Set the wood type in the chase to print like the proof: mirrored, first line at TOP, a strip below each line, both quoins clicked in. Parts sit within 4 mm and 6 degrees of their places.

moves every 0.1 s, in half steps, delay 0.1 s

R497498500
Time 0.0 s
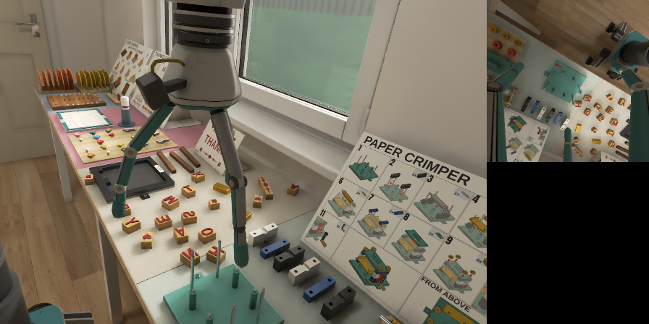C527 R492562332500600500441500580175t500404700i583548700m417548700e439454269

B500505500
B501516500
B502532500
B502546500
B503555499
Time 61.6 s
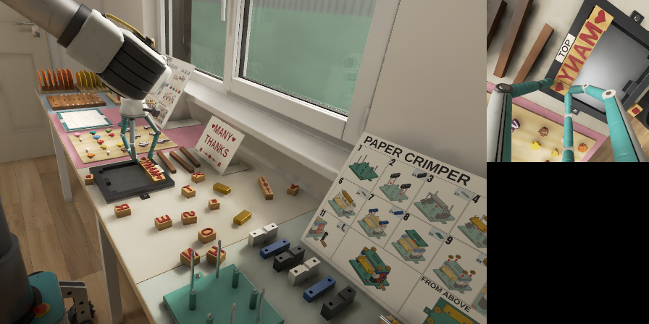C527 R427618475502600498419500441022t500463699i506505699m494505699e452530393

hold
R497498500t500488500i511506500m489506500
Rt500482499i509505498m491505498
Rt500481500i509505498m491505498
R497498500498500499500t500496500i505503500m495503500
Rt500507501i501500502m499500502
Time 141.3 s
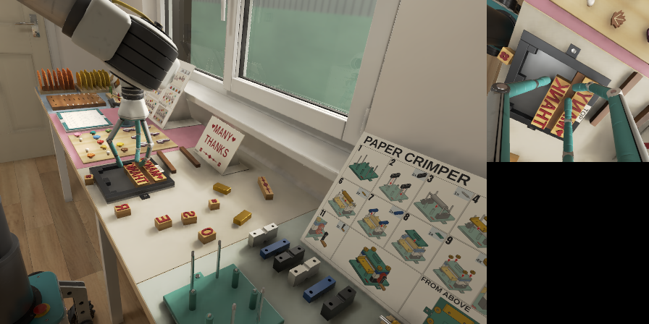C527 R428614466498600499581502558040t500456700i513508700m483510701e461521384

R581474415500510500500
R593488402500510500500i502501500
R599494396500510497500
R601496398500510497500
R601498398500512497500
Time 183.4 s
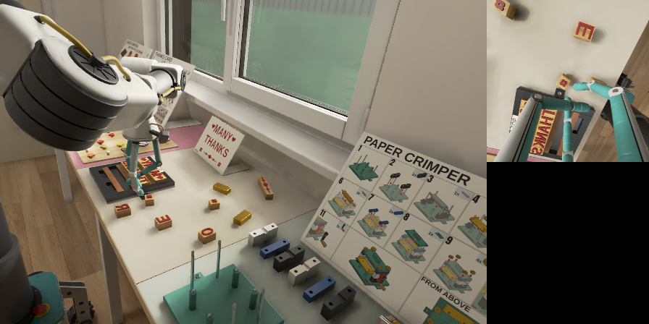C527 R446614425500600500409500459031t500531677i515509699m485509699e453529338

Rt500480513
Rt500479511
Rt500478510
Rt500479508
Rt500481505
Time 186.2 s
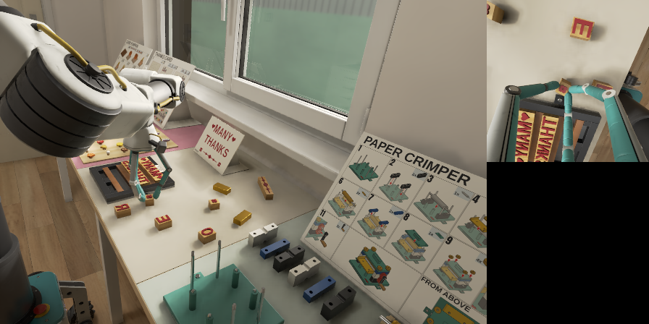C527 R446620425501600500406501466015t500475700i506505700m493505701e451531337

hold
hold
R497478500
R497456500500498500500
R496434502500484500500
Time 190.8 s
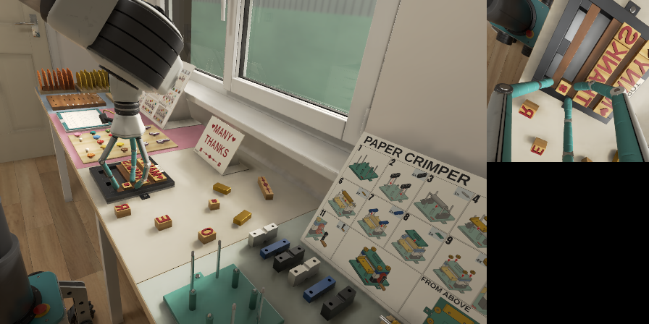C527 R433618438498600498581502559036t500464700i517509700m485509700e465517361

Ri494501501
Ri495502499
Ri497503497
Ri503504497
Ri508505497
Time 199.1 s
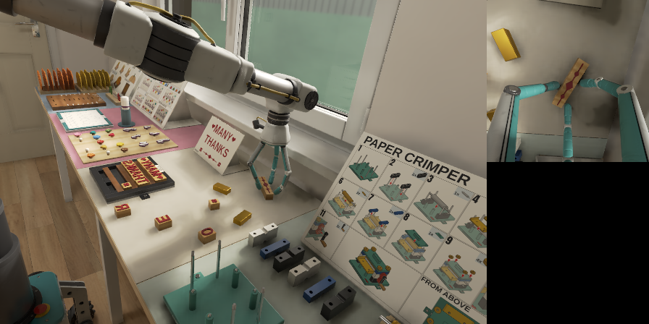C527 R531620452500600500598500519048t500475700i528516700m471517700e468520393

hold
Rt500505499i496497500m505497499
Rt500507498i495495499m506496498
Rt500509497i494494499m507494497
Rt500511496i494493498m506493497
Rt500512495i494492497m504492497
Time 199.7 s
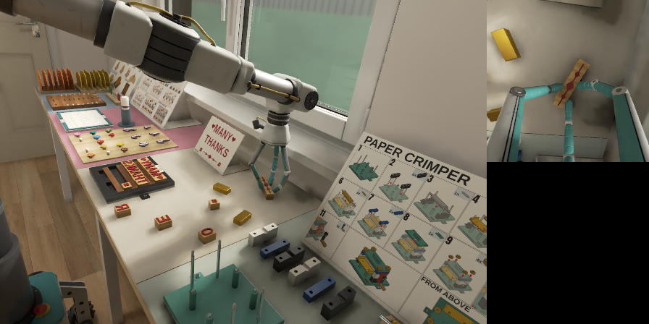C527 R531620452500600500598500519031t500483700i521513700m480514699e468520393

Rt500513495i495491497m502490497
hold
hold
R496474499
R493452500
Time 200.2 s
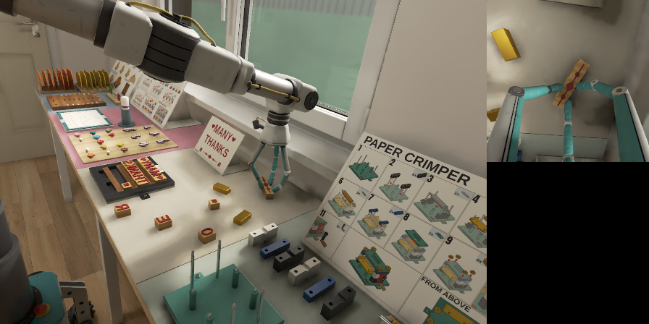C527 R531619452500600500598500519030t500483699i520513699m480513698e468520392

R481432499500498500500
R458430500500496500500
R421448497500492500500
R385472496499486502500
R361490494500484503500
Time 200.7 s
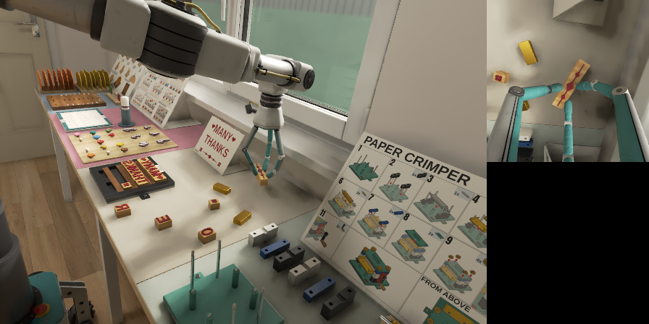C527 R520608451501600500597499524030t500483699i520513699m480512698e473516377

R353496495500484503500
R351498494500484503500
R353498495499482502500
R353498495499482502500
R355498496499484502500
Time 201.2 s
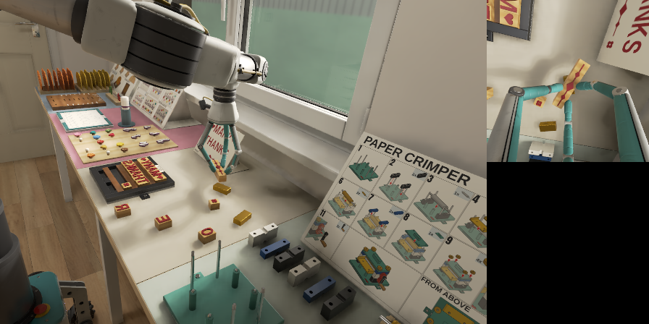C527 R488608450501600500593499536030t500483699i520513699m480512698e473517364

R355498496500484503500
R356498495500484503500
R356498495499482502500
R355498496499482502500
R355498496499484502500
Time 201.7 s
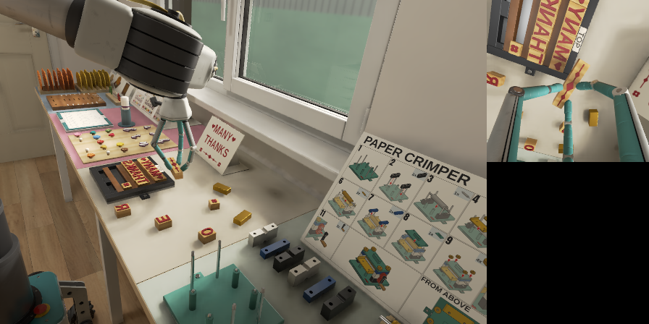C527 R456608449501600500588499548030t500483699i520513699m480512698e472519363

R356498495499484502500
R361498494499484502500
R373498495499484502500
R401506497499488502500
R430512499
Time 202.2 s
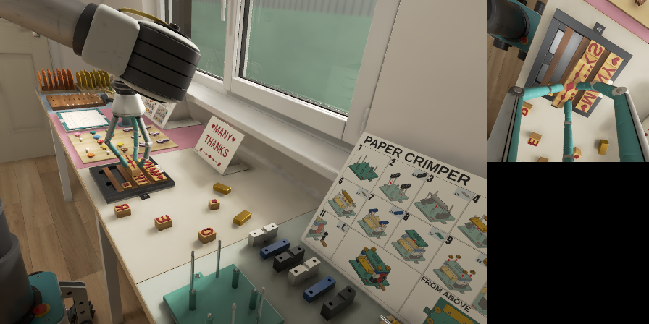C527 R427608448500600500581500558030t500483699i520513699m480512698e470524371

R461512499
R483504500502498501500
hold
hold
hold
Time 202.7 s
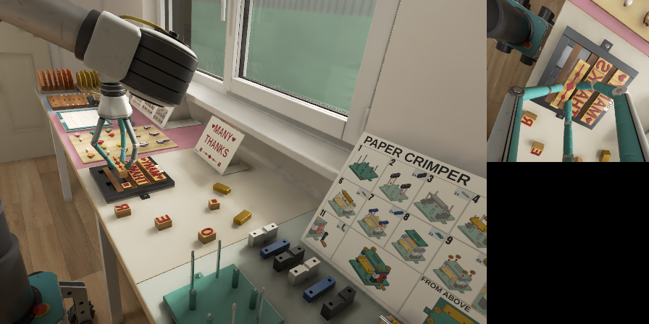C527 R423610448499600501580500559030t500483699i520513699m480512698e470526373

hold
hold
R500500500
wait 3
R496508499502500494500
R494518498505498489500
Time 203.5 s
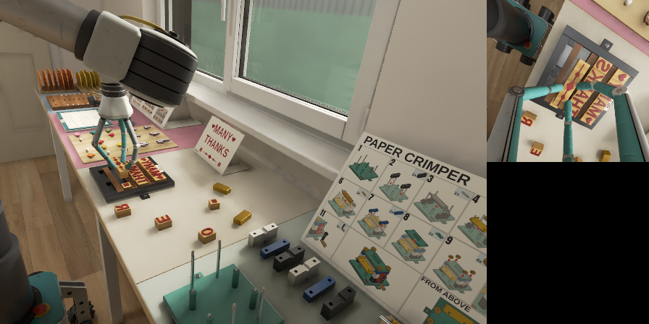C527 R423610448499600501580500559030t500483699i520513699m480512698e470526373

R491526496511498485500
R491526496511498485500
R491518496507498490500
R491510499502498497500
R496504502499500502500
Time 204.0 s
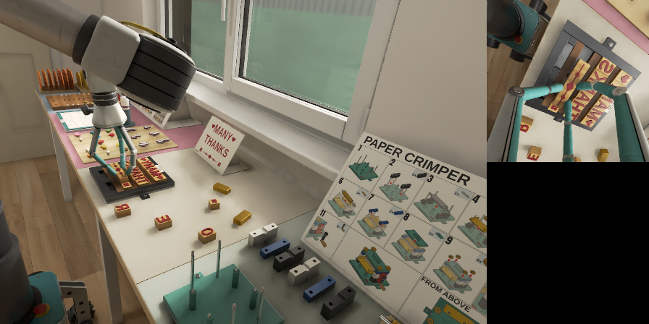C527 R422615447508599506579490560030t500483699i520513699m480512698e469528372

R499502502496500505500
R500500503495500506500
R500502503495500506500
R502502504495500506500
R502502504495500506500
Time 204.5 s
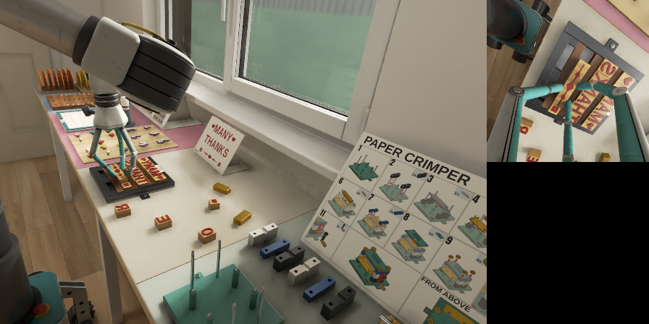C527 R422616447504600504579494560030t500483699i520513699m480512698e468529373

R500502503495500506500
R502504501495500506500
R501506498495500506500
R504510498
hold
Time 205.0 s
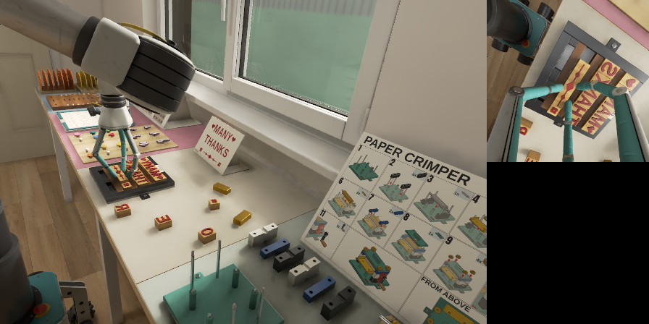C527 R423617448499600500580501561030t500483699i520513699m480512698e468529372

hold
hold
Rt500491500i510506500m490506500
Rt500487500i514508500m486508500
Rt500487500i514508500m486508500
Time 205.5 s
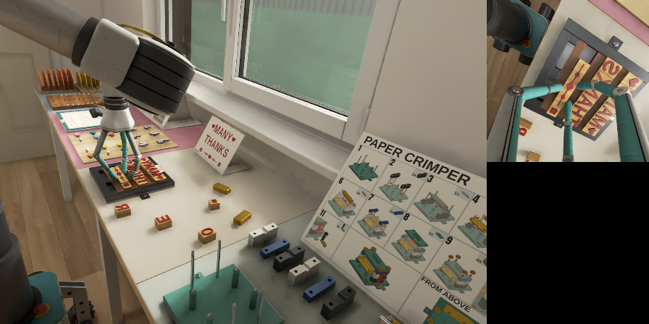C527 R423618447499600500580501561047t500476699i527517699m472516698e468529372

Rt500495500i506503500m494504500
Rt500503500i498499500m501500501
Rt500506501i493496501m506498502
Rt500505500i492496500m510497502
Ri493497500m512497501
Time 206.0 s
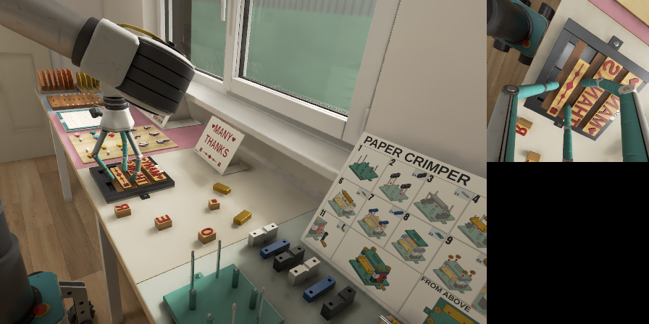C527 R423618447499600500580501561046t500475700i527517700m472517700e468529372

Ri499500500m503499500
Ri503501500m496501499
Ri504501500m493501499
Rm495501500
hold
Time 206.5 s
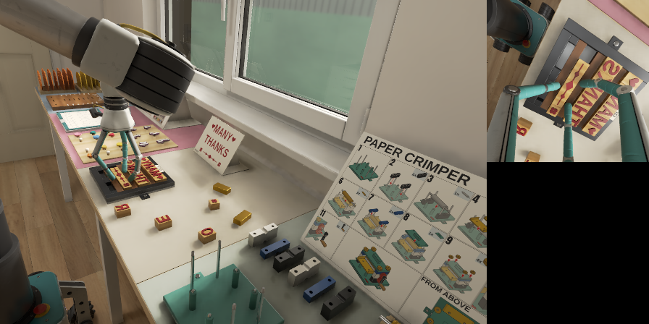C527 R423618447499600500580501561047t500476699i528517699m472516699e468529372

R497496500i501500500
R497476500
R504456498500506500500
R535450489500528500500
R572458475500556500500
R606474466498580499500
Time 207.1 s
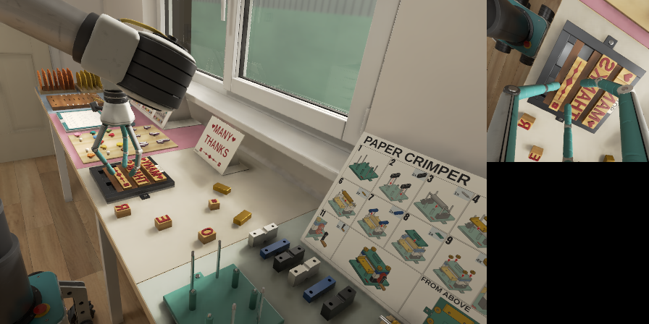C527 R427612446499600500585501553047t500476699i529517699m471517699e470525367

R624488458498592499500
R630496456498598499500
R632498454500600497500
R630496456500602497500
R630498456500602497500
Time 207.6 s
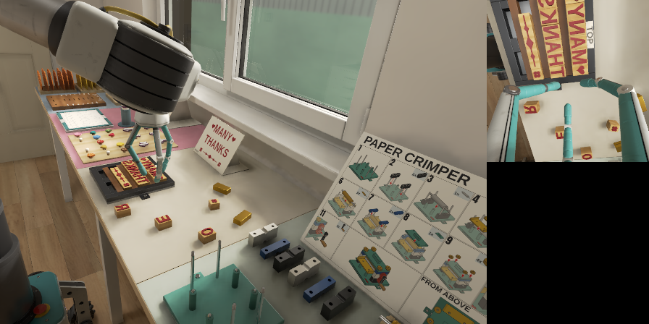C527 R455610437499600500599501484047t500476699i529517699m471517699e470521349

R632498457498600499500
R632498457498598499500
R626498458500596497500
R614504461500588497500
R583516471500566497500
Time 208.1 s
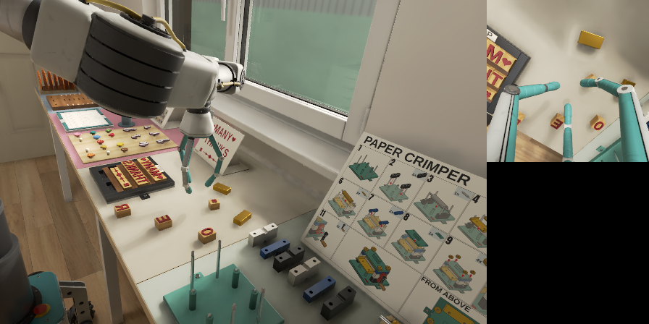C527 R484610427499600500559500420047t500476699i529517699m471517699e469520341

R552526483500540497500
R523522492500518497500
hold
hold
R496498502500500500500
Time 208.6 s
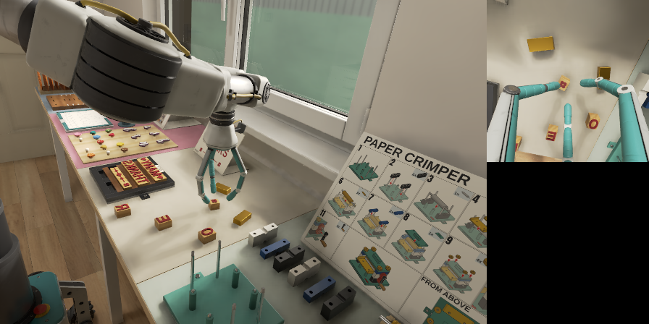C527 R494614424500600500538500407047t500476699i529517699m471517699e469521341

hold
hold
Rt500490500i488493500m512493500
Ri487492500m513492500
hold
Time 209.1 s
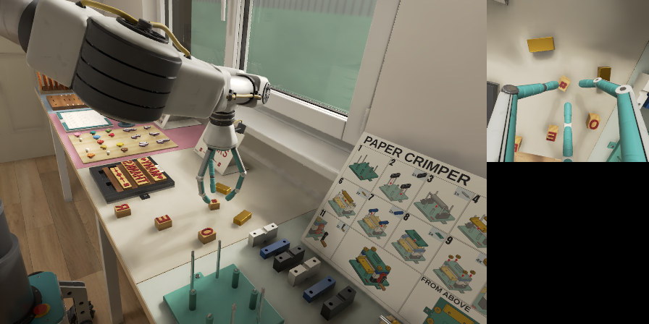C527 R494614424500600500538500407039t500468699i520511700m480511700e469521341

hold
hold
Ri499500500m501500500
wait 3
R497510498
R497522498501498498500
R497530498
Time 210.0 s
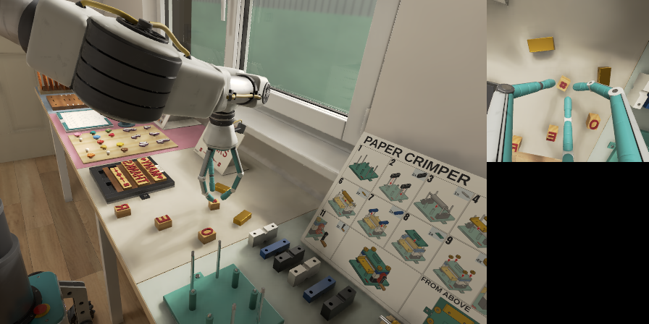C527 R494615424500600500538500407033t500466699i515509699m485509699e468522341

R497526500
R497516500500498500500
hold
hold
hold
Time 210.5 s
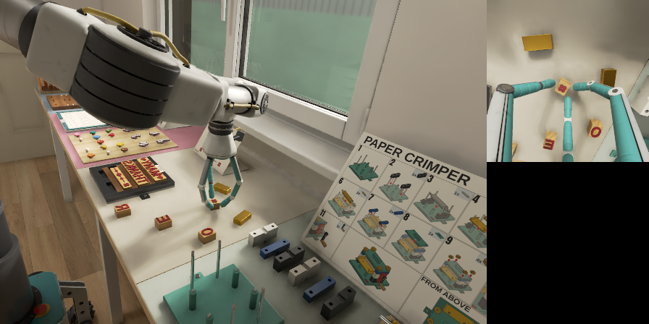C527 R494620424500600500539500408033t500466699i515509699m485509699e468523342

Rt500509500i492495500m508495500
hold
hold
Rt500504500
Rt500506501i497498500m503498500
Rt500508500i496497499m504497499
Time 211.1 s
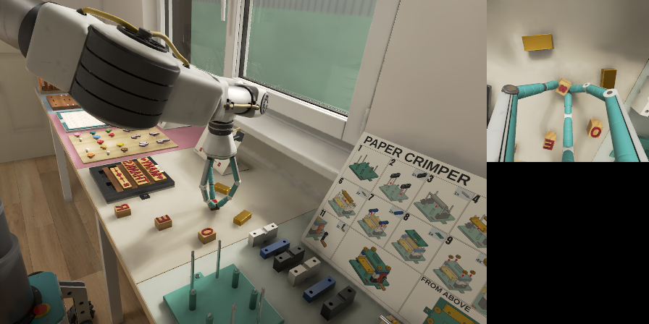C527 R494620424500600500539500408018t500474700i508506700m492506700e468523342

Rt500510499i496495499m504495499
Rt500510498i496494498m504494498
Rt500510496i496492497m504492497
Rt500511495i497491496m504491496
hold
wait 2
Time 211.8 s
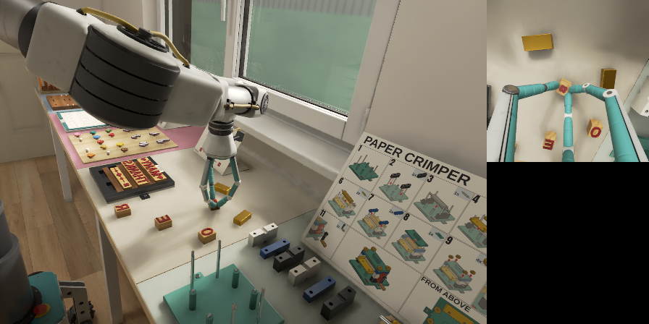C527 R494620424500600500539500408015t500475699i507505699m493505699e468523342

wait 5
R497476500
R496456502
R485434507500492500500
R467432515500482500500
R435450532500460500500
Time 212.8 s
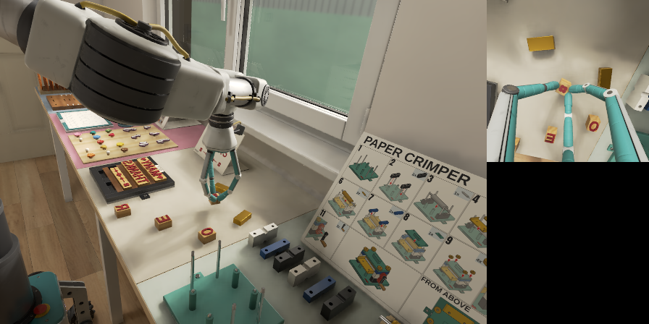C527 R492612425500600500542500409015t500475699i507505699m493505699e469520340

R406472548500440500500e510494524
R382492558497426500500
R377496561499422502500
R374498562499422502500
R377498562500422500500
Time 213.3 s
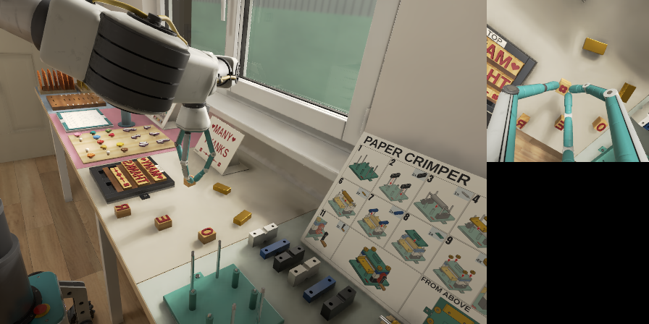C527 R471608436500600500579500439015t500475699i507505699m493505699e471521349

R377498562500422500500
R377498562500422503500
R375498560500424503500
R375498560499424502500
R377498562500422500500
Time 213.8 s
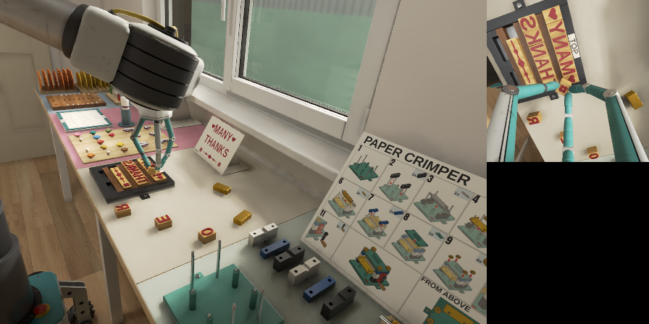C527 R444608449500600500600500494015t500475699i507505699m493505699e471524368

R378498560500422500500
R385498557502426501500
R394500552502432501500
R416506541500448500500
R440512528500464500500
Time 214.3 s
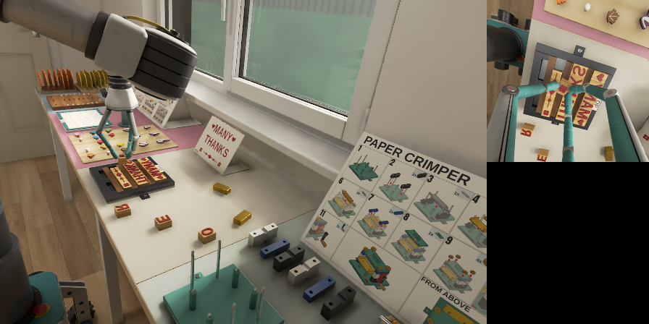C527 R419608462500600500587500549015t500475699i507505699m493505699e466527390

R468510514500482500500
hold
hold
hold
R497498500
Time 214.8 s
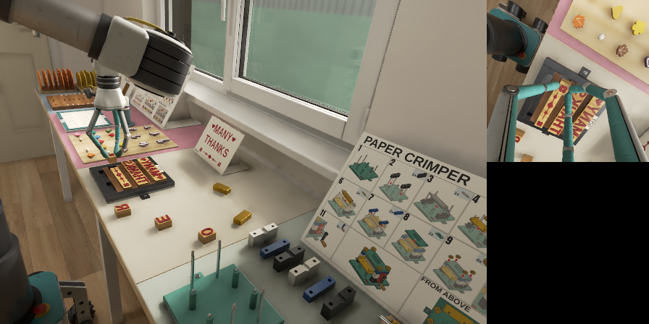C527 R413610464500600500581500559015t500475699i507505699m493505699e465528393

R497500500
R497512500501500498500
R497524500500498497500
R497528498
R497522498
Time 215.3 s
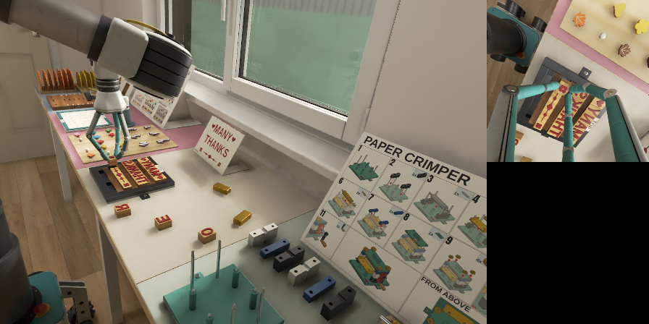C527 R413613464501600500580500560015t500475699i507505699m493505699e464529393

R498518499501500498500
R498518499
R499518502
R499516502
hold
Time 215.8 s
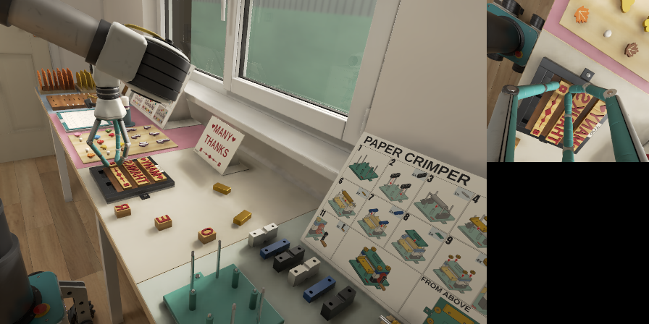C527 R413617464501600500580499560015t500475699i507505699m493505699e463531393

hold
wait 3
Rt500488500i511506500m489506500
Rt500485500i509505498m491505498
Rt500485500i509505498m491505498
Rt500496500i504503500m496503500
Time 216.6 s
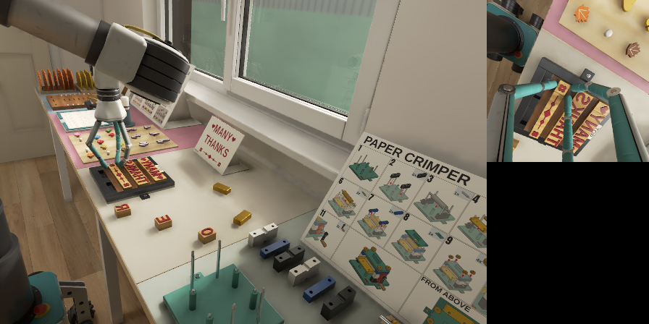C527 R413618464501600500580499560036t500462699i515509697m485509698e463531393

Rt500505500i500500502m499500502
Rm501499502
Rt500505500i497499501m503498502
Rt500502501
Rm501500501
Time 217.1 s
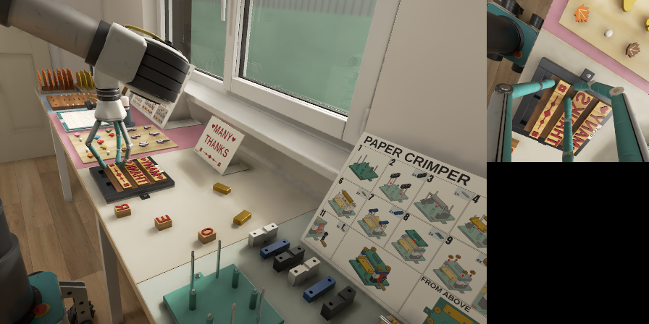C527 R413618464501600500580499560034t500466699i516509699m485509700e463531393

hold
Rm499500500
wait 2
R496482495
R494468484
R490466453
R486478423499500502500
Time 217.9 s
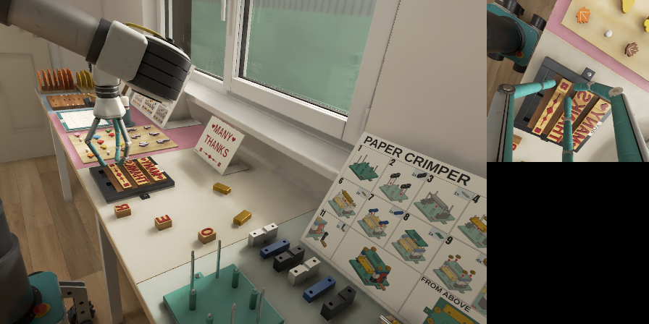C527 R413614461501600500580499559033t500466700i515509699m485508700e465529391

R485490405
R483496404499502502500
R486506423
R489512447499500502500
R493510475
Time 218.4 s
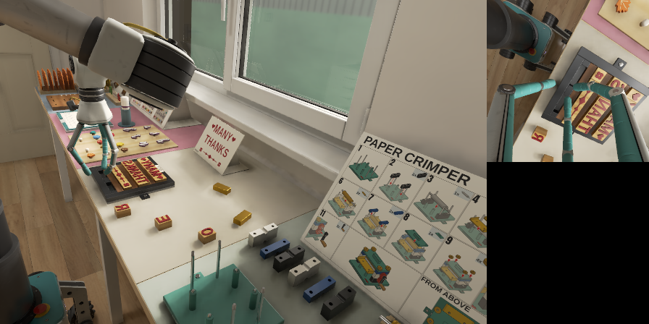C527 R410614443500600500581499559033t500466700i515509699m485508700e468529377

R494504491
hold
hold
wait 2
Rt500514500i512506501m488508500
Rt500517498i515508500
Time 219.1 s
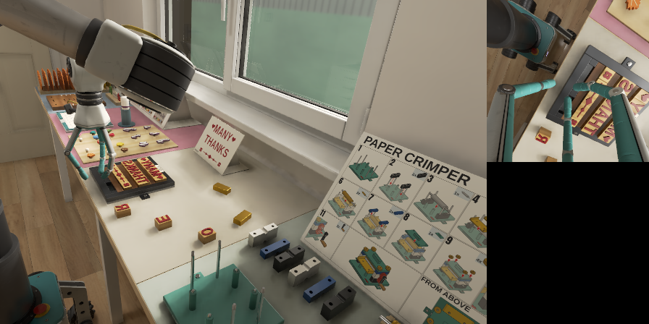C527 R410615442500600500581500559034t500470700i517510699m482510700e468530376

Rt500524493i513507500m487508499
Rt500523493i506504500
Rt500519494
Rt500515496
Rt500515495
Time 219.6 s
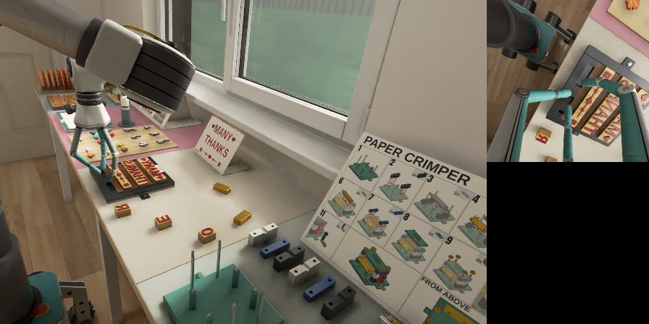C527 R410615442500600500581500559037t500505691i530518700m469518699e468530376

Rt500514495
Rt500512496
hold
hold
hold
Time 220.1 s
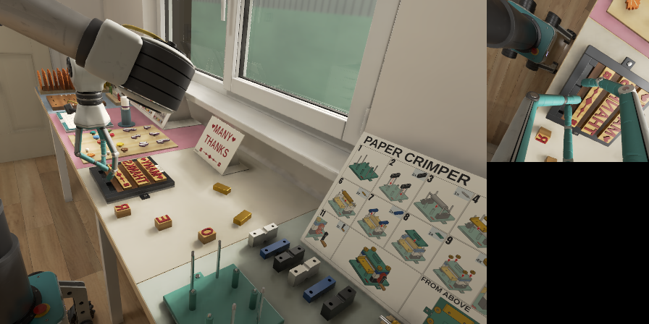C527 R410615442500600500581500559049t500521686i530518700m469518699e468530376

hold
hold
R498500499
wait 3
R497512500
R497524500
R499528502
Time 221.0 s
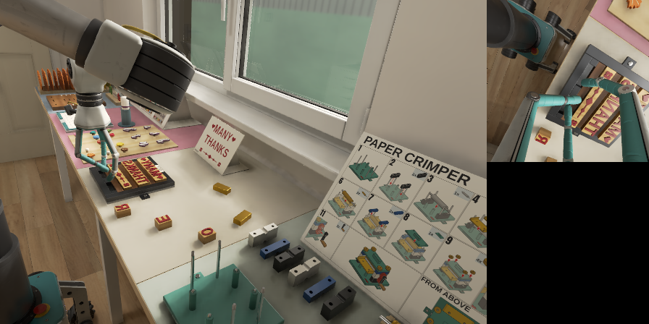C527 R410617441500600500581500559049t500521686i530518700m469518699e468530376

R499522502
R502514504
R504506505
R502500504
R499496502m500500501
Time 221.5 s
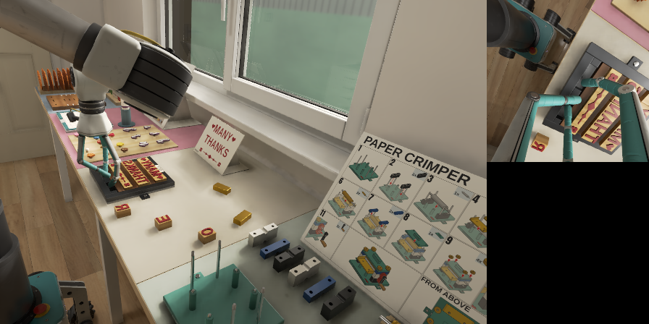C527 R411620442500600500580500559048t500521686i530517700m469517699e467532376

Ri501501500
hold
Rm500501500
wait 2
R497476500
R497454500
R497432500500502500500
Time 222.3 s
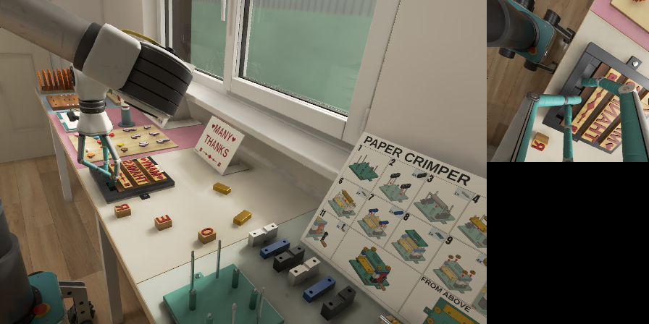C527 R411618442500600500581500559049t500521686i531518699m469518700e468530376

R501426498500506500500
R525430493498532503500
R551444487494562508500
R578468480494594515500
R592486475496612519500
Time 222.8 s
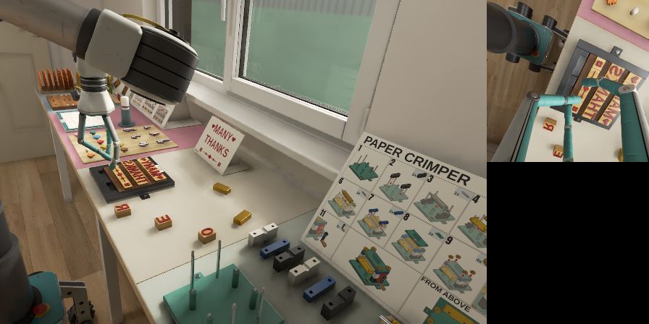C527 R416604441497600499592504538049t500521686i531518699m469518700e471524368

R598496470499620522500
R599498468502622521500m500499500
R599498468506624519500
R597500469510624517500
R595500467514624515500
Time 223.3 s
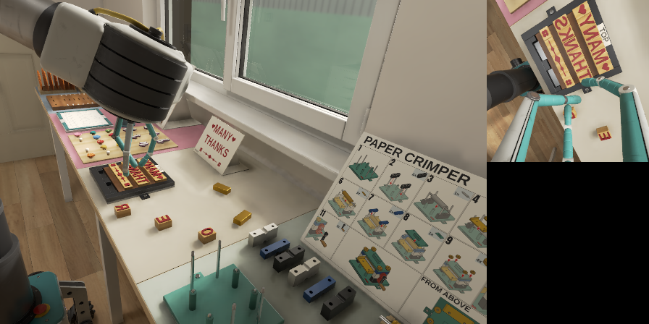C527 R437603435483598510584520450049t500521686i531518699m469518700e468522338

R593500466516622512500
R592498465519624508500
R591498467521624505500
R587500469522624501500e464464420
R585500470522622496500e472470443
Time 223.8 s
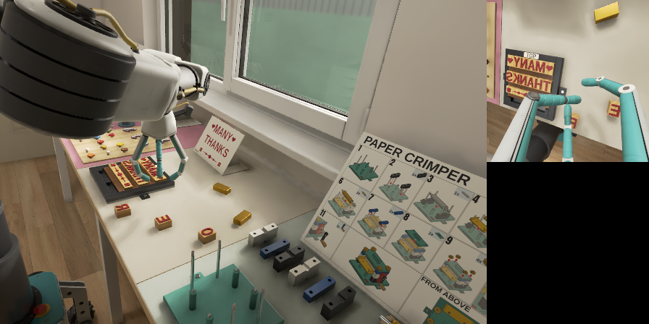C527 R460603429497594535507535407049t500521686i531518699m469517700e459516316

R582500475520620492500
R581498477520620490500
R580500481517622487500
R583498484514624483500
R587498486510624480500
